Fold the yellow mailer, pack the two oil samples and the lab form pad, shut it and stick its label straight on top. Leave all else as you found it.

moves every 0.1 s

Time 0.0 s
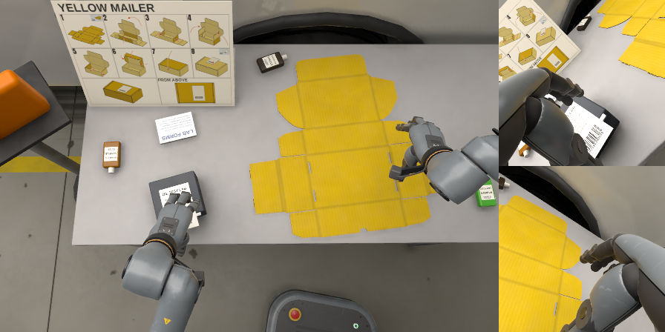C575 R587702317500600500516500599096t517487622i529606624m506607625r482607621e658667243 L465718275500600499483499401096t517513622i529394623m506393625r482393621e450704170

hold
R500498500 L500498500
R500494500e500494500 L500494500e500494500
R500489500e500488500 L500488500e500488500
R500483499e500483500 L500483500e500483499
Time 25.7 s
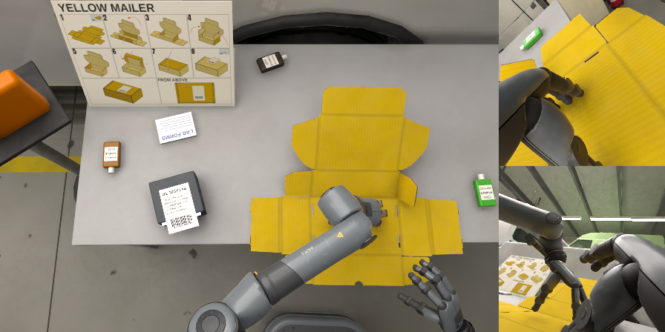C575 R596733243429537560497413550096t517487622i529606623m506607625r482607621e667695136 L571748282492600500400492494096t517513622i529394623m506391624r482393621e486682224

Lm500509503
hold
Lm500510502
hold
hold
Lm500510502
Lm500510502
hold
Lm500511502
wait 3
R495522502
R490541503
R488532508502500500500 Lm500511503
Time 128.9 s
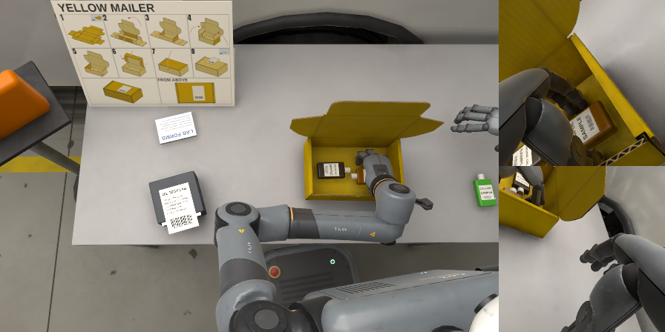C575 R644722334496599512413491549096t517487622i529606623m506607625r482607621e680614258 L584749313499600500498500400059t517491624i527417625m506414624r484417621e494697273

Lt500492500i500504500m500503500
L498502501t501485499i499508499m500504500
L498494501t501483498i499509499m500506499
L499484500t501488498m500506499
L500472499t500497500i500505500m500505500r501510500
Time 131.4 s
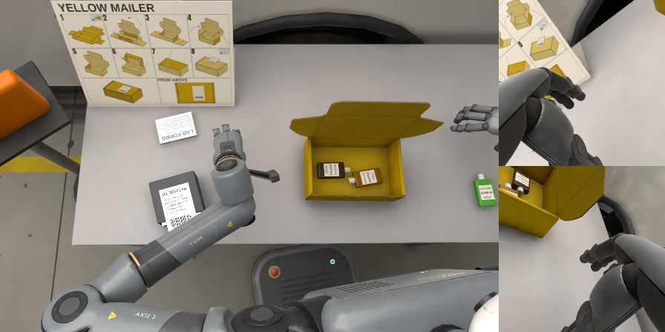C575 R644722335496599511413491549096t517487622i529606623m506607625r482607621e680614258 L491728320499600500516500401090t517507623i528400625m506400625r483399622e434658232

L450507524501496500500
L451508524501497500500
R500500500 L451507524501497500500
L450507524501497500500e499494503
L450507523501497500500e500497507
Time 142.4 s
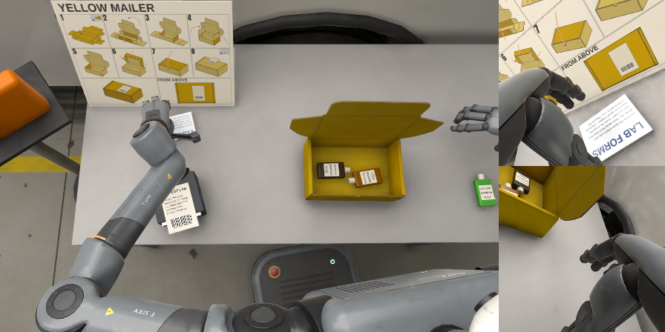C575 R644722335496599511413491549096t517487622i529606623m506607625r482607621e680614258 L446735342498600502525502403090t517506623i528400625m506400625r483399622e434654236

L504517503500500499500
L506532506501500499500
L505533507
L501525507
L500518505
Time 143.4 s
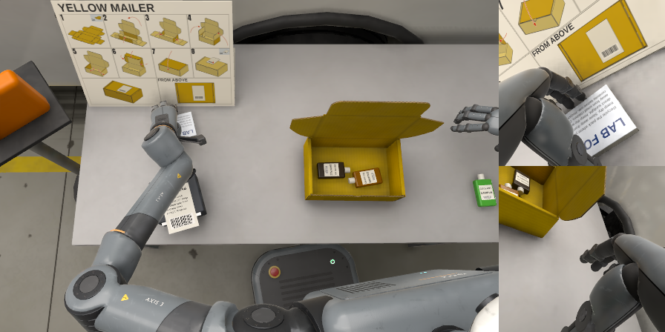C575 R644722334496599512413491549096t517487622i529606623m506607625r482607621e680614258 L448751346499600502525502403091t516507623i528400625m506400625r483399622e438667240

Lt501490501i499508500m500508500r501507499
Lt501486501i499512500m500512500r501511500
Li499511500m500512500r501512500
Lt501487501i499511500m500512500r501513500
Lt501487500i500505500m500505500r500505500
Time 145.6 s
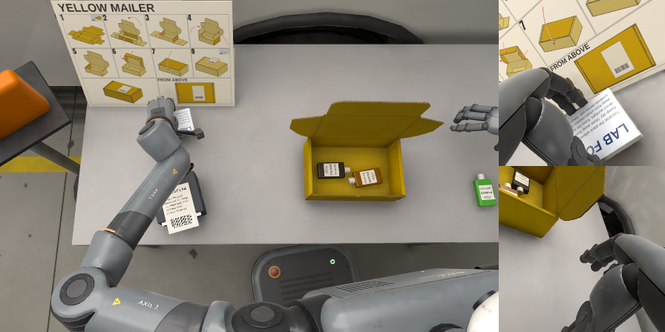C575 R644722335497599511413491549096t517487622i529606623m506607625r482607621e680614258 L448738347499600503525503403069t517500624i527415625m506414625r484416621e435658239

L523459493500501500500t500485501i500508500
L531475488500507500500
L535490482500514500500
L537498479500518500500
L536499478500518501500
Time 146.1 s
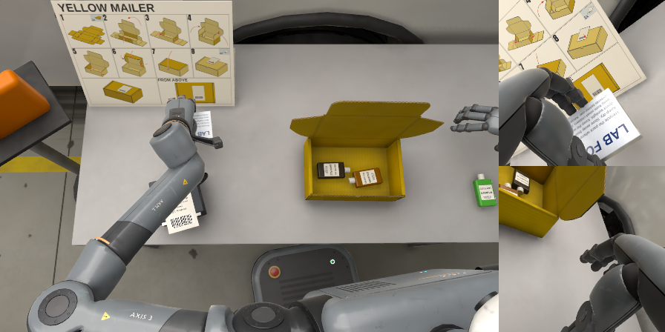C575 R644722335496599511413491549096t517487622i529606623m506607625r482607621e680614258 L463726340499600503512503401069t516500624i527415625m506414625r484416621e433650234

L536498478500518501500
L537498479501518500500
L537499479501518500500
L536499479500518501500
L536498479500518501500
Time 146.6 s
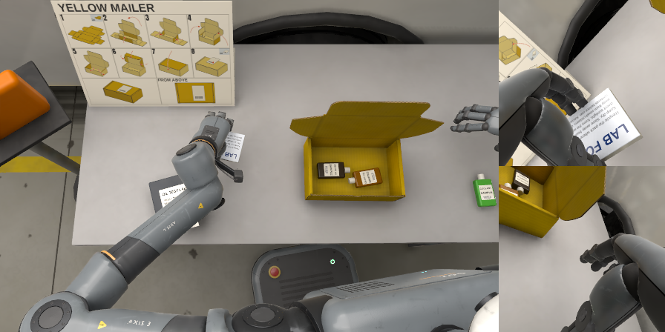C575 R644722335496599511413491549096t517487622i529606623m506607625r482607621e680614259 L485725327499600505474505404069t516500624i527415625m506414625r484416621e433647230

L536498479500518500500
L536498479500518500500
L537498479500518500500
L537498479501518500500e501499508
L537498480501518501500e500501508
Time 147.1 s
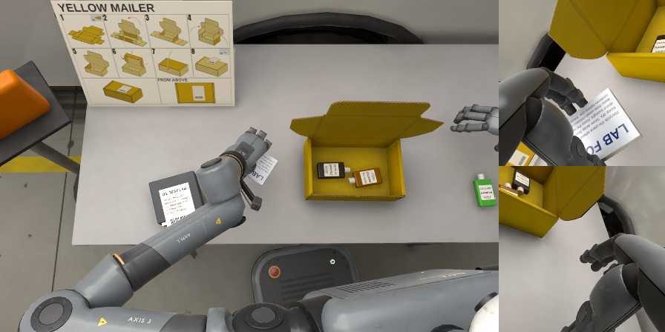C575 R644722335497599511413491549096t517487622i529606623m506607625r482607621e680614258 L505724315500600506443506418069t516500624i527415625m506414625r484416621e433646232

L537498483500518501500
L538499487500518501500t499485500r500503500
L539499493500518500500
L540499497500518500500
L541499502501518501500
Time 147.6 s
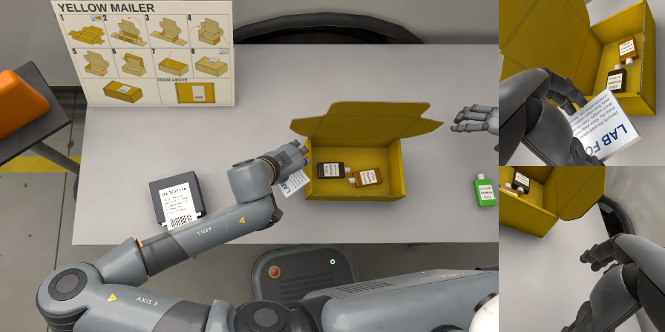C575 R644722335497599511413491549096t517487622i529606623m506607625r482607621e680614258 L526723309501600507419505442069t515500623i527414625m506414625r484417621e435652243

L541500505501518501500
L541500506500518500500t502486501m500506500r500502500
L542499506500518500500
L542499506501517501500
L542499505501517501500
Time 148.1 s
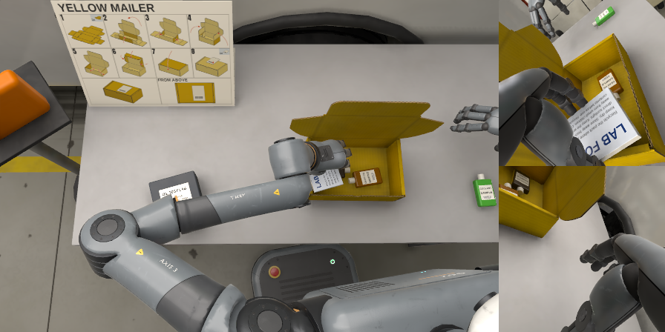C575 R644722335497599511413491549096t517487622i529606623m506607625r482607621e680614258 L549723312502600508404504473069t515500623i527414625m506414625r484419621e445659265

L541499505501518500500e529499540
L540501506500517500500
L533514508497512500500
L524528509494507500500
L514538507494503499500
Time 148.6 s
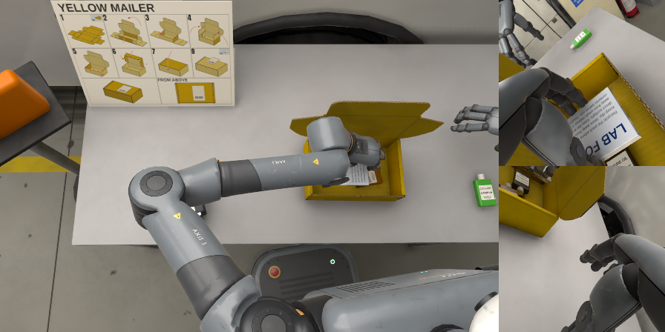C575 R644722335497599511413491549096t517487622i529606623m506607625r482607621e680614258 L568730316503600503400503499069t515500623i527414625m506414625r484419621e462662283

L506540504496501499500t503486501m500505499r500501500
L501532501
L500520500t502489501i500506500m500504499
L500511500t499496500i500502500m500501500
Lt498500500i500499500m500499500r500499500
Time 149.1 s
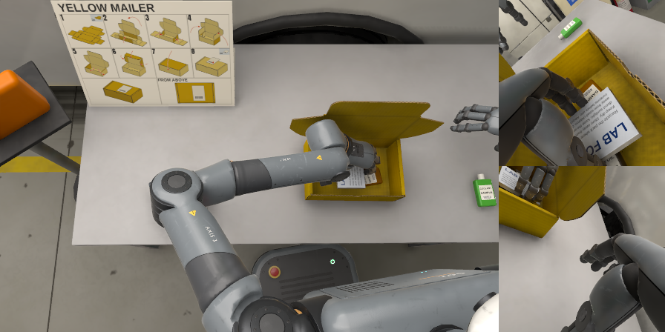C575 R644722335497599511413491549096t517487622i529606623m506607625r482607621e680614258 L570744317503600499400503500070t517500623i527414625m506414625r484420621e467669283

L499502500t499501500i500499500m500498500r500497500
Lt499501500i500498500m500497500
Lt500502500i500498500m500497500r500496500
Lt500504500i500496500m500496500r500495500
Lt500505500
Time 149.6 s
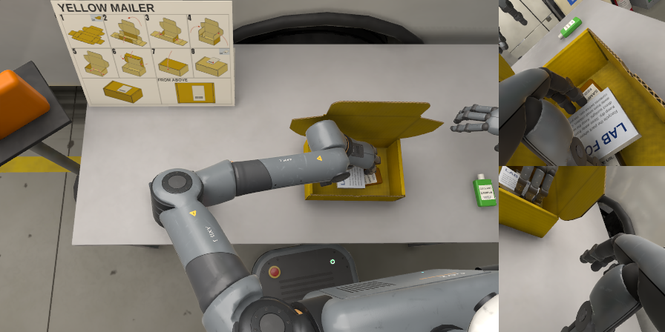C575 R644722334496599511413491549096t517487622i529606623m506607625r482607621e680614258 L570745317503600499400503500076t515503623i527411625m506410625r484415621e467669283

hold
Lt500503500
R495500510500501500500 L500493500
R487500528500503500500 L500482500t500501500
R482500540500505500500 L500469498t501498500i500497500m500497500r500497500
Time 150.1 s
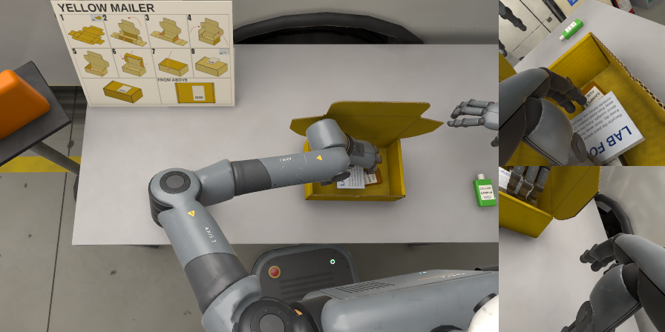C575 R642722338497599511414491550096t517487622i529606623m506607625r482607621e682620260 L569743317503600500400503500083t515508623i528409625m506408625r484413621e466668284

R481501544500506500500 L500457496t501495500m500496500r499492500e490476503
R480500545500506500500 L488461494500498500500t501502500i501490500m500490500r499486500
R479500544500505500500 L467479492501495500500t501508498i501487498m500487499r499486500
R482499533500504500500 L451492491501493499500i501490498
R490498515 L445496492501492499500m500494500r499494500
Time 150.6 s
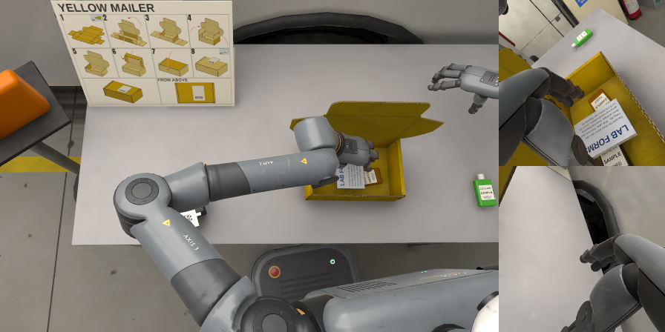C575 R632722362497599511419491558096t517487622i529606623m506607625r482607621e682640272 L561726314504600501400504495096t516510623i529396624m506396625r482398621e453658276

R498499503 L446497491501492500500m500498500r500496500
L449496491501492500500
L450496492501492500500
L448497494501492500500
L450497500501492500500e485472465
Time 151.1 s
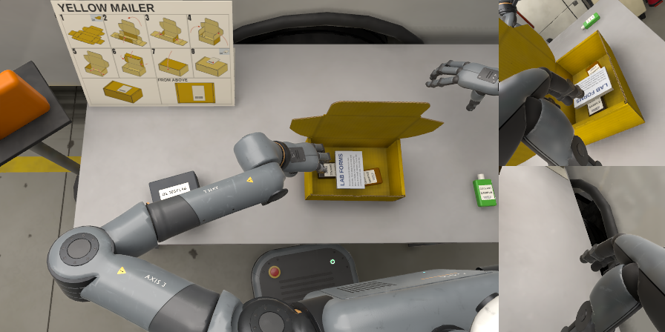C575 R631722364498599511419491559096t517487622i529606623m506607625r482607621e682640272 L529724310505600505403506478096t517513622i529396624m506393624r482393621e437646252

L454498509501492500500
L461498521502492500500
L466498533502492500500
L469500540501492500500
L470500543501492500500
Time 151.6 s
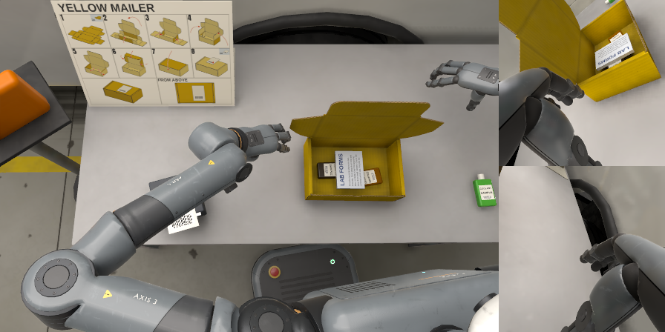C575 R631722364498599512419491559096t517487622i529606623m506607625r482607621e682640272 L508723323505600508407507463096t517513622i529396624m506393624r482393621e435640247

L470499544501492500500
L471498544502492500500e504505514
L478499533502493500500e504503512
L490500516
L498500503
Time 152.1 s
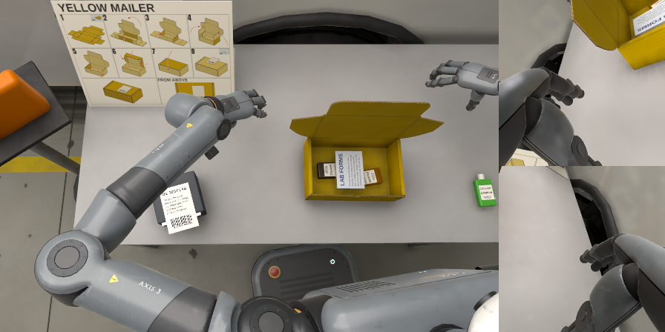C575 R631722364498599511419492559096t517487622i529606623m506607625r482607621e682640272 L495723342504599511412508452096t517513622i529395624m506393624r482393621e437643253

hold
hold
hold
hold
B499500500
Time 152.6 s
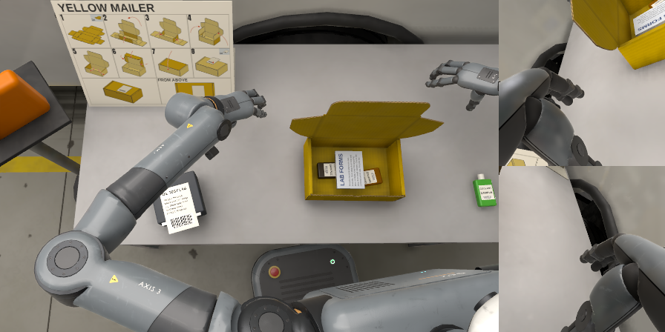C575 R631722364498599511419491559096t517487622i529606623m506607625r482607621e682640272 L495723342503599511412508452096t517513622i529395624m506393624r482393621e437643253

B491500498
B477500495
B462500490
B451501485
B446501483
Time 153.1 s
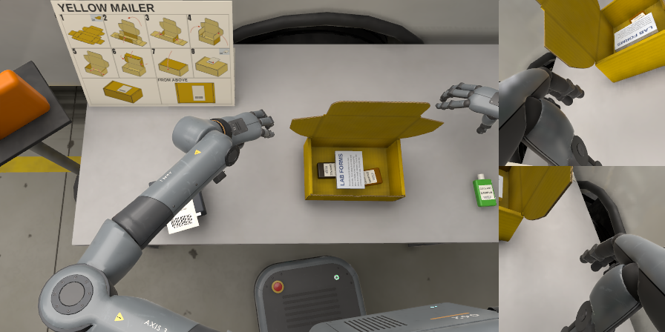C575 R638722344498599511421492561096t517487622i529606623m506607625r482607621e686640256 L501723326504599511411508455096t517513622i529395624m506393624r482393621e440643240

B448501486
B456501490
B469501493
B484501497
hold
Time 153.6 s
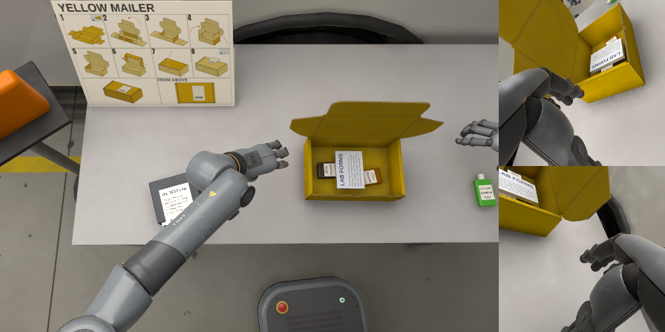C575 R645721324498599512423491563096t517487622i529606623m506607625r482607621e691640230 L508723310504599511410508458096t517513622i529395624m506393624r482393621e444643225

hold
hold
hold
hold
hold
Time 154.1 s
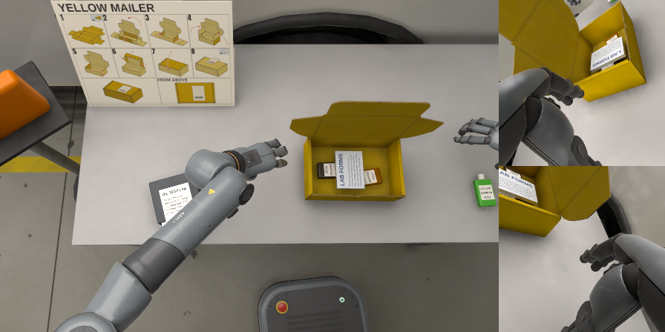C575 R644722325498599512423491563096t517487622i529606623m506607625r482607621e690640231 L508723310504599511410508457096t517513622i529395624m506393624r482393621e444643225

R500500500
hold
hold
B500500500
hold
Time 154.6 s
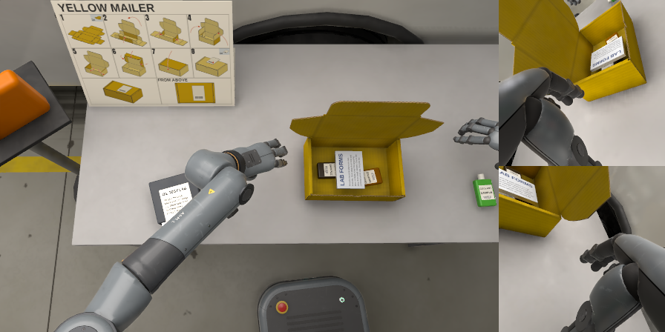C575 R644722325498599512423491563096t517487622i529606623m506607625r482607621e690640231 L507723310504599511410508457096t517513622i529395624m506393624r482393621e444643225

R499500499500499500500 L501499500500501500500
R489500492502493500500 L507495504502506499500
R477501484504486501500 L515490507505512499500
R471500480505483501500 L518487507506514499500
R470500479505482501500 L518486508506515499500
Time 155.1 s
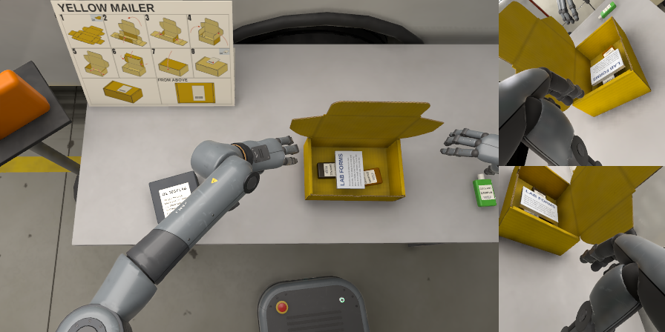C575 R634722318495598517412487545096t517487622i529606623m506607625r482607621e691641229 L514719313508598517404512474096t517513622i529395624m506393624r482393621e446645228

R472499481506482501500 L519487509506515498500
R473498485505482501500 L519487509506515498500
R474494492505482501500 L518487509506515499500
R475490498505482501500 L518487509505515499500
R477486504505482501500 L518487509505515498500
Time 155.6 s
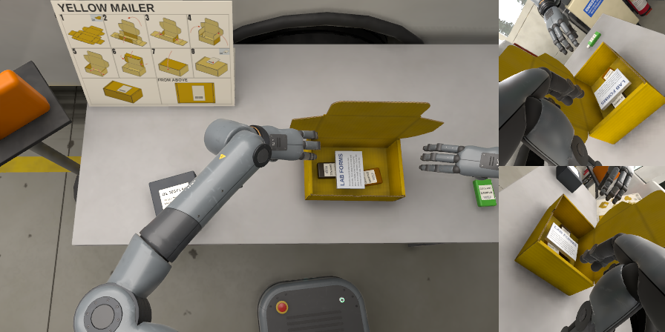C575 R619718313486596524402483511096t517487622i529606623m506607625r482607621e690645231 L524711319517596524401516504096t517513622i529395624m506393624r482393621e450649235

R478482510505482501500 L518487509506515498500e512504517
R479479514505482501500 L518487509506515499500e513501518
R480478517505483501500 L517488509506514499500
R481478518505483501500 L511492505503509499500
R482478518505483501500 L504497502
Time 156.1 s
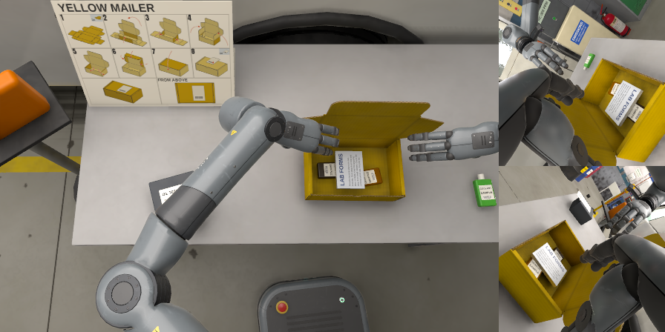C575 R608707322476593527405482476096t517487622i529606623m506607625r482607621e685651242 L533706323525593527406517528096t517513622i529395624m506393624r482393621e456651243

R487485511503489500500
hold
hold
hold
R501500500
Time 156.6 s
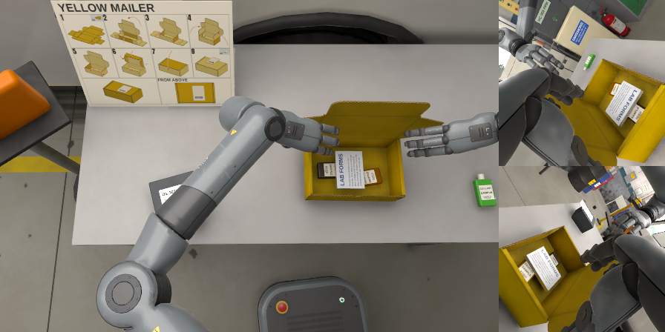C575 R606704324474593527406483470096t517487622i529606623m506607625r482607621e682652247 L533706323525593527406517528096t517513622i529395624m506393624r482393621e457651244

hold
hold
hold
L500500500
hold
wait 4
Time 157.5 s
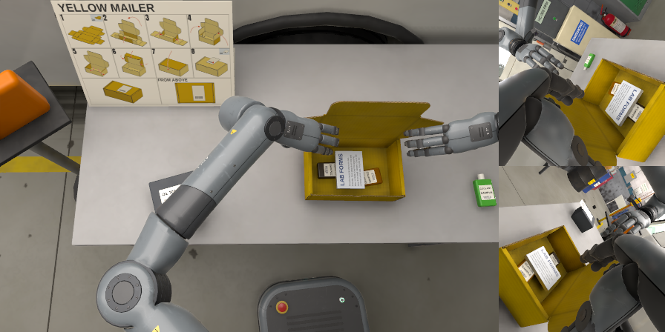C575 R606704324474593527406483470096t517487622i529606623m506607625r482607621e682652247 L533706323525593527406517528096t517513622i529395624m506393624r482393621e457651244

hold
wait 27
R501500508500492500500 L498500508501508500500
R503500516500485500500 L496499516501515500500
R503500521500482501500 L496500521500518500500
R504500520500483500500 L496501520500518500500
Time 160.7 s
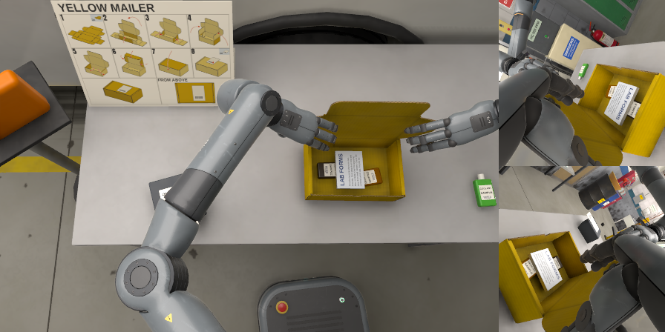C575 R607704329469593522413482453096t517487622i529606623m506607625r482607621e676655255 L531706328530593523412517545096t517513622i529395624m506393624r482393621e464653251

R502499515500486500500 L496499516500516500500
R498498509500490500500 L499498512500512501500
R484499504 L513499506
R471500501501502499500 L527500501501499500500
R473501497501507500500 L526501497501494500500e495500497
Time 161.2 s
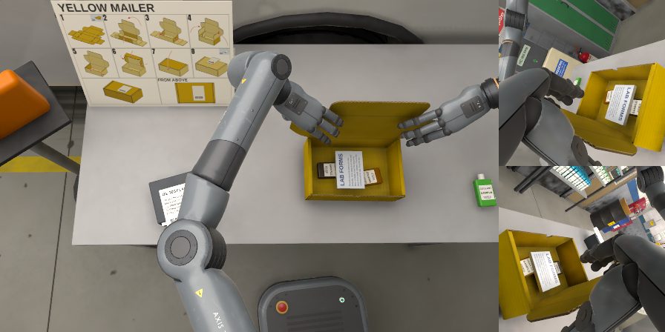C575 R601704334467593518421483442096t517487622i529606623m506607625r482607621e667657264 L536705334533593518421517559096t517513622i529395624m506393624r482393621e477654260

R484500494502511501500 L517500495501490500500
R492500491503515501500 L510500492502486499500
R495499490503517502500 L507500490503483498500
R495500490503517502500 L505500490504482498500
R494500490503517502500 L505500490503482497500t501498500
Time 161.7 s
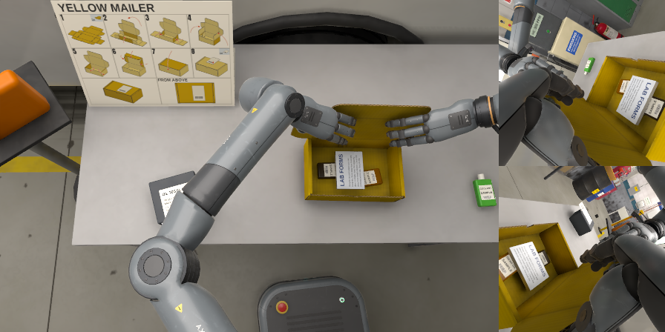C575 R595704330471591530408483464096t516486621i529606623m506607625r482607621e676657255 L542706330528591530408516537096t516514621i529395624m506393624r482393621e465654252

R494498491501516506500t501502501 L506498491501484494500t502498501
R494495491499515510500 L506496492499485491500e483498483
R494494492498514511500 L506494492498485489500t503498501
R494494492498513512500t502503501 L506494492498486487500
R492494492499511514500 L507494492499488485500
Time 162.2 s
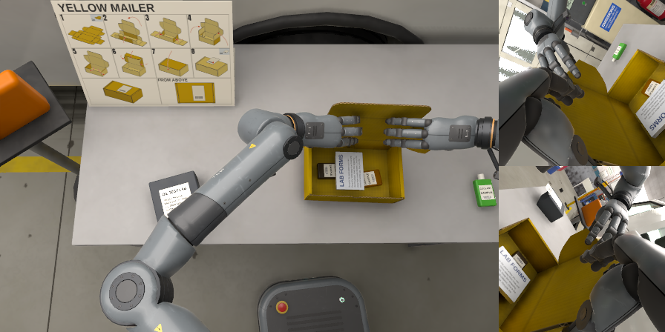C575 R592702326466586537406467490096t516487622i529606623m506607625r482607621e682657244 L546704326533587537406532510096t516513622i529395624m506393624r482393621e456654242

R491494492500509516500 L508494493499491484500
R490494494500506517500 L509494494500494483500r500499499
R490494495499503517500t502501500 L510494494500496483500t502499500
R489494495499501517500 L511494495500499483500
R489495496500500517500t502503501 L510495496500501483500t502497501e508530492
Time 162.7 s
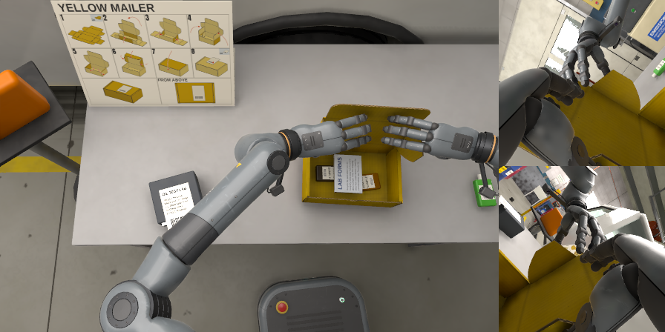C575 R586698323445573540420440500096t517485621i529606623m506607625r482607621e682671235 L552700322554574540419559500096t518514621i529395624m506393624r482393620e455666235

R493497498501499511500t502504501 L506497498500501489500t501496501r500500501e506519495
R500499498501498504500t501504501 L500498499500502496500t501495501
R512498495500494502500t501505501 L489498496500506497500t501494501
R522497493499489503500t500505501 L478497493500511496500t500495501
R522497497500486504500t500505501 L476498496499513497500t500495501
